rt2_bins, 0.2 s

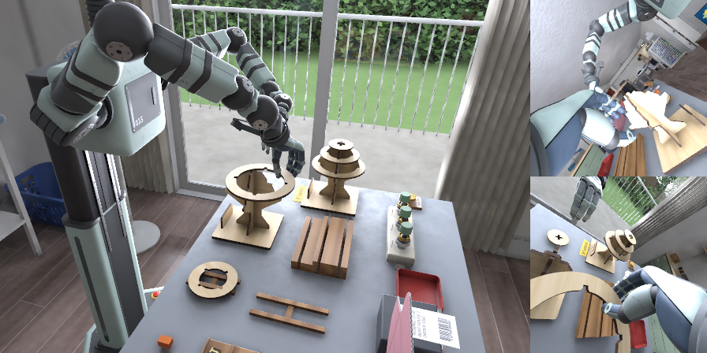R 518 -38 240, -2 -3 -100, 53 85 -4, 19, tips 15 21 104, 17 54 106, 4 52 106, -11 48 102. L 418 164 192, 4 -64 -77, -6 77 -64, 33, tips 13 -17 105, 18 -62 105, 3 -62 105, -10 -63 102. Base. Camera 683 -836 710, -22 83 -51, 96 27 1

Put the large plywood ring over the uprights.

0 111 160 129 127 128 113 242 128 128 128 128 128 128 128 128 128 128 128 128 128 128 128 128 128 128 151 128 128 128 128 128 128 128 128 128 128 128 128 128 128 128
